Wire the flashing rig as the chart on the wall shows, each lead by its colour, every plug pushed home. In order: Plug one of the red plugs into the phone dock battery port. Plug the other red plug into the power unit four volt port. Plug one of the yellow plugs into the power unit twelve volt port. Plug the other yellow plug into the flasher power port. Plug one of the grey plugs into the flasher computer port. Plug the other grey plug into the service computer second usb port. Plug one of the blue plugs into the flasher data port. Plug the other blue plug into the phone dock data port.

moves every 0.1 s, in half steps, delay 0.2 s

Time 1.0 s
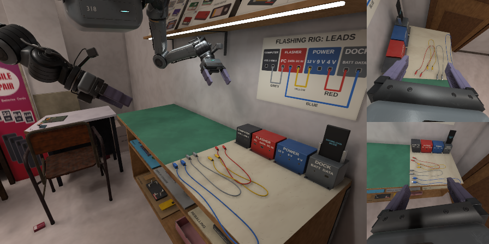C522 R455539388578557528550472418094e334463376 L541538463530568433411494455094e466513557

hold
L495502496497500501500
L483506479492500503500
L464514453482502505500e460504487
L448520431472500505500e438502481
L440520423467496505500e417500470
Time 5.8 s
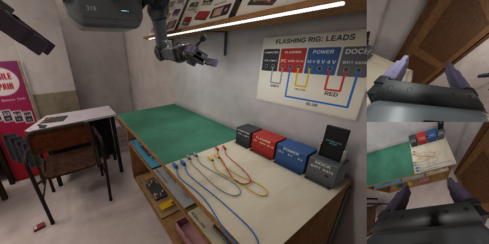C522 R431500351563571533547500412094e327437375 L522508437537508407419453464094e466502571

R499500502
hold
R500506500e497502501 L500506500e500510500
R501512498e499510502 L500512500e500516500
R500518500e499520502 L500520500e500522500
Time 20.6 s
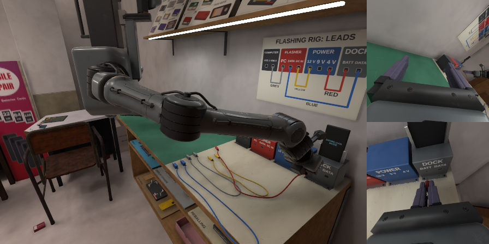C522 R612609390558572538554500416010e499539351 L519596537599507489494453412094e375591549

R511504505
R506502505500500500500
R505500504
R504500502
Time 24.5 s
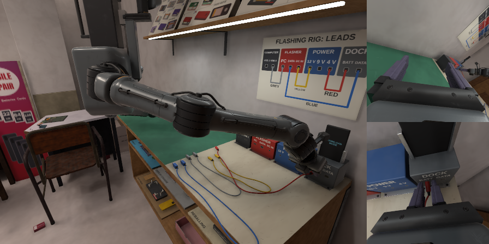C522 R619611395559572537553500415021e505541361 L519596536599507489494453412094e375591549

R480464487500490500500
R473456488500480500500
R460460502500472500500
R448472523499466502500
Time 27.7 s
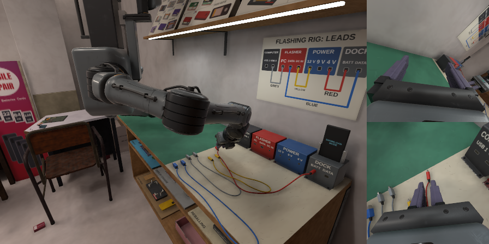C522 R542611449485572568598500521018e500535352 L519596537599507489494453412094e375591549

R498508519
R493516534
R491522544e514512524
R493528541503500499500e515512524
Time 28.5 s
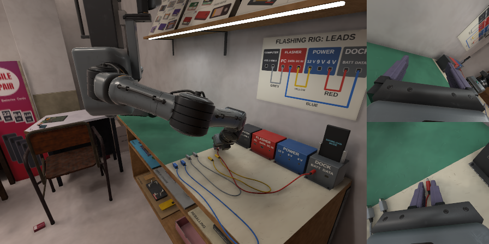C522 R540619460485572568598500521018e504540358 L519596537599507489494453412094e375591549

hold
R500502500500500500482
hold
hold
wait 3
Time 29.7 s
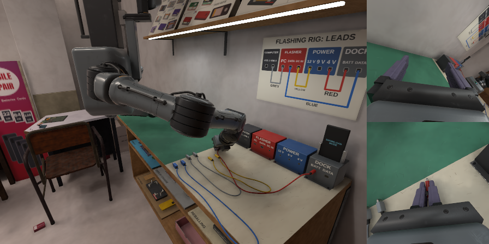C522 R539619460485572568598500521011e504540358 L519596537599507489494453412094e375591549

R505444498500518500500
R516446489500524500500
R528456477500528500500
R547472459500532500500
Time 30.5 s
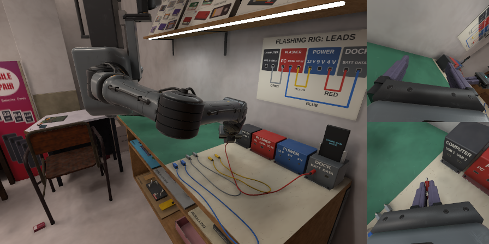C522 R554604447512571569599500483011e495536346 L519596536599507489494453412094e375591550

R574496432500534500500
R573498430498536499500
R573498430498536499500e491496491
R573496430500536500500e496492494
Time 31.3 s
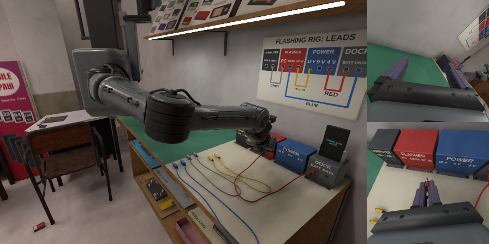C522 R586603416546571553575501434011e491535342 L519596536599507489494453412094e375592550

R565504437498532499500
R553518456500526500500
R539530476500520500500
R525532494500512500500
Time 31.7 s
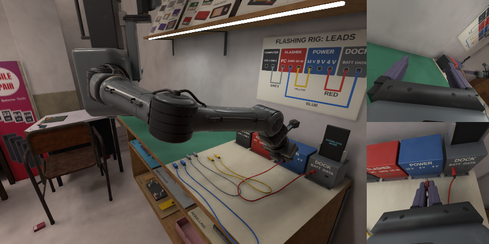C522 R600604403556571541558501419011e494536345 L520596536599507489494453412094e375592550

R515528505500506500500
R512522508
R510512507
R508504506
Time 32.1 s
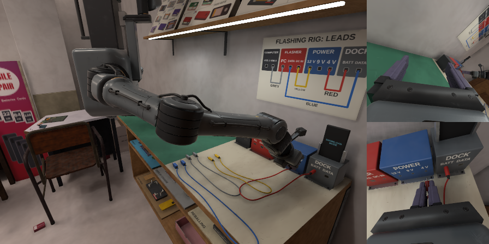C522 R605611403559571538553501415011e497540349 L519596537599507489494453412094e375592550

R507502503500502500500
R505500502
R503500503
hold
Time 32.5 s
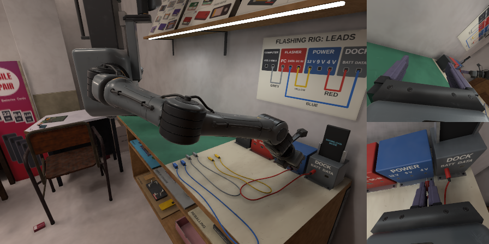C522 R606611404559571537553501415011e498540350 L519596536599507489494453412094e375592550

R502500501
R502500501
hold
hold
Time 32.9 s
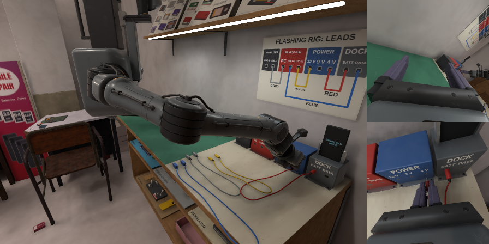C522 R607611404559571537553501415011e499540351 L519596536599507489494453412094e375592550

R505500504498498499500
R511500509
R515498511
R514498508
R514498508
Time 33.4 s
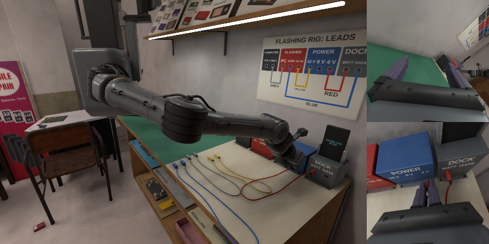C522 R608611405559572537553500415011e500540353 L519596536599507489494453412094e375592550

R516496509
R518490513
R520488513
R524488515
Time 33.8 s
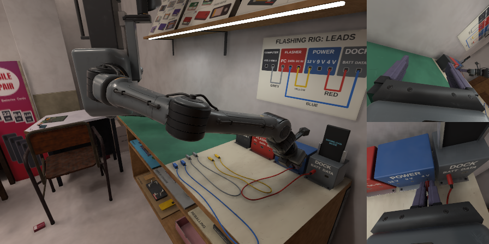C522 R610612406558573537553500415011e502540356 L519597536599507489494452412094e375592550

R527488518
hold
R527486518
hold
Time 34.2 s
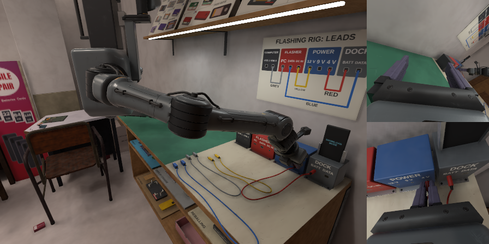C522 R610612407557574536553500415011e504540357 L518597536599507489494452412094e375592550

R525486518
R518490513
R513492510
R508496506
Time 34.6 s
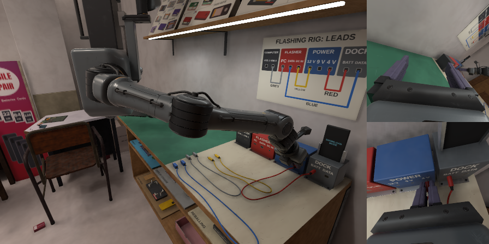C522 R611612407557574536553500415011e504540357 L519597536599507489494452412094e375592550

R505498504
R503498503
R501500503
hold
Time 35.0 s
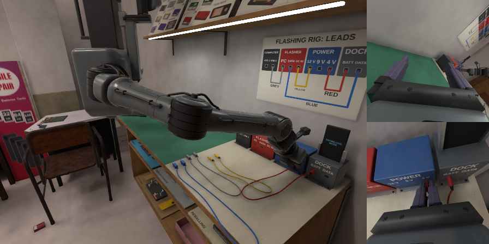C522 R611612407558572537553500415011e502540355 L519597536599507489494452412094e375592550

hold
R499500502502500495500
R498498499506500492500
R498498499506500492500
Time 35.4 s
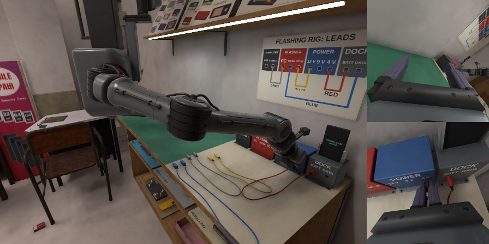C522 R611612407559571537553500415011e501541354 L519596536599507489494453412094e375592550

R496498498505500494500
R497498497504500495500
R497500497
hold
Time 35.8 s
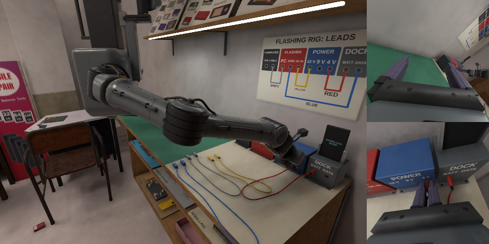C522 R610611407564566540553500415011e499543352 L520596537599507489494453412094e375592550

hold
R502500501
R507498503
R512496508
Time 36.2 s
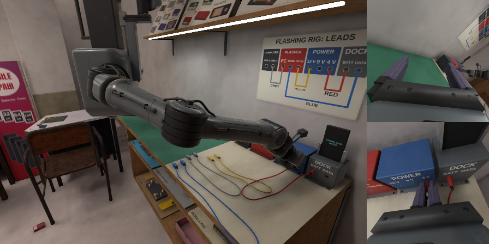C522 R610611407564566540553500415011e499543352 L519596536599507489494453412094e375592550

R517494510
R523492512
R526492516
R528490517
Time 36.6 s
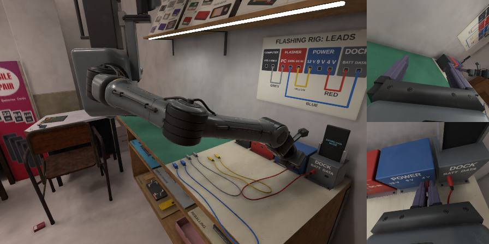C522 R611611407562568540553501415011e501542354 L519597536599507489494452412094e375592550

hold
hold
hold
R519492511
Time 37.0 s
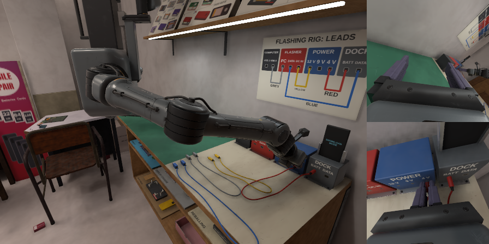C522 R611612407562568539553500416011e501542355 L518597536599507489494452412094e375592550

R514494508
R508496506
R505500504
R504500502502500496500
R502500501
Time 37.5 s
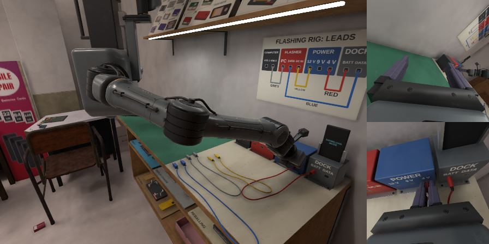C522 R611612407563567540553500416011e500543353 L519597536599507489494452412094e375592550

hold
hold
R503500503
R505500504
hold
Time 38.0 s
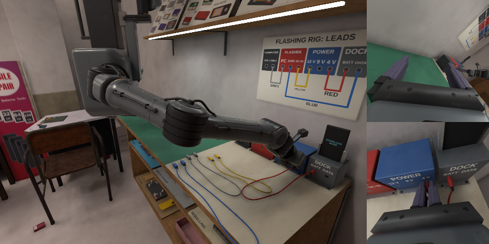C522 R611612407563566540554500416011e500543353 L519596537599507489494453412094e375592550

R503500503501500498510
hold
hold
hold
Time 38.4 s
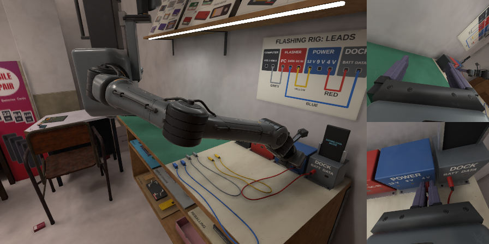C522 R611612407564566540554500416011e500543353 L519597536599507489494453412094e375592550

hold
R501502498
hold
R500500500
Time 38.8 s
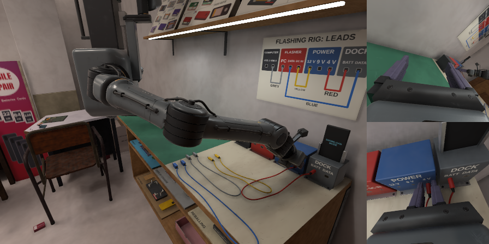C522 R611612408564566540554500416021e500543353 L520596537599507489494453412094e375592550

hold
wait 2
R496500498498500504500
R495500498498500505500
R497500497498500504500
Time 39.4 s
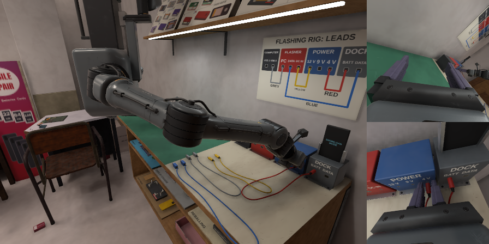C522 R611612407563566540554500416021e500543353 L519596536599507489494453412094e375592550

R497502497498500504500
R496502498498500504500
hold
R498500499499500502500
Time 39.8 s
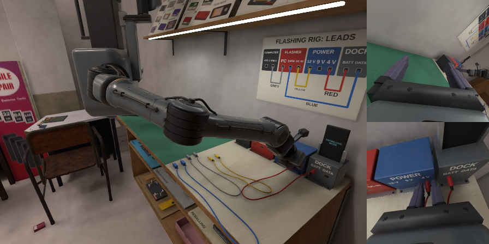C522 R610612407561569539553500416021e500542353 L519596536599507489494453412094e375592550

R498500499499502502479
hold
hold
hold
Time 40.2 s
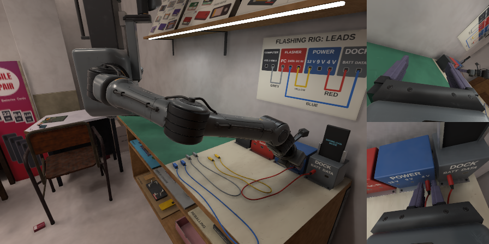C522 R610612407561569538553500415021e500542353 L519596536599507489494453412094e375592550

hold
hold
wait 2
R502498501496500505500
R504496502494500508500
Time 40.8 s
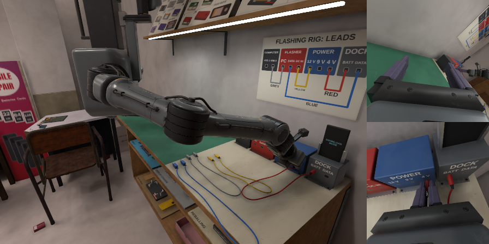C522 R610612407561569538553500415011e500542353 L519596536599507489494453412094e375592550

R507496503495500506500
R510494507498500504500
R516492509500500500500
R521492512
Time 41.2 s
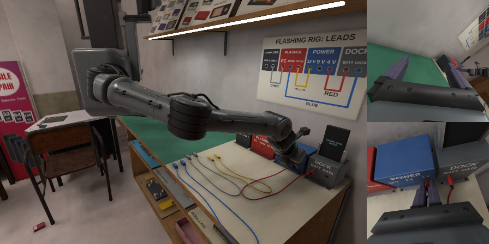C522 R610612407557574536553500415011e503540357 L519597536599507489494453412094e375592550

R526490516
R528490517
R522488514
hold
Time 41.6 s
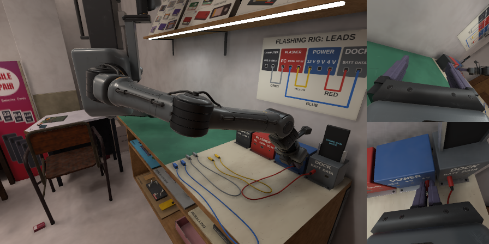C522 R611612407555576535553500415011e505539359 L519597536599507489494452412094e375592550

hold
hold
hold
R516492509
R508494506
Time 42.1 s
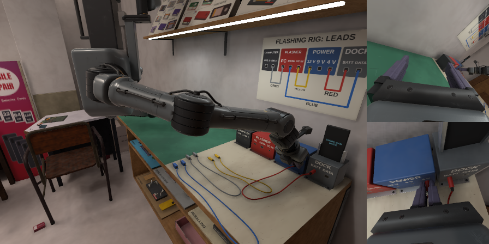C522 R611612407555576535553500415011e505539359 L519597536599507489494452412094e375592550

R504498502
R498500499
R496502498
hold
